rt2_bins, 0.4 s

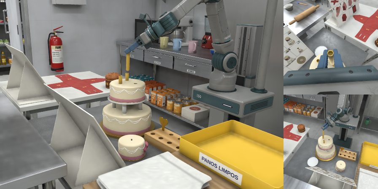R 643 -99 365, 56 -57 -60, -72 -69 -1, 15. Base. Camera 1372 990 557, -57 -77 -29, -81 59 2

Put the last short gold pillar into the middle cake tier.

0 128 124 105 128 128 128 255 128 128 128
